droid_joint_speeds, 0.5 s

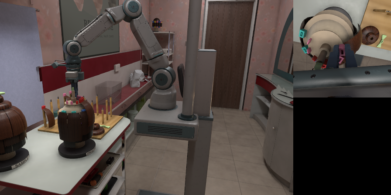R joints 5 24 40 110 -19 52 29, 466 210 1075, 1 1 -100, 26 -97 -1, 12. Torso joints 597. Base. Camera -76 1142 1355, 19 -94 -27, -98 -20 2

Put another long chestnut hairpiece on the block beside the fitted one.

[-0.01, 0.01, 0.00, 0.00, -0.01, -0.01, 0.01, 0.76, 0.000, 0.000, 0.000, 0.000]
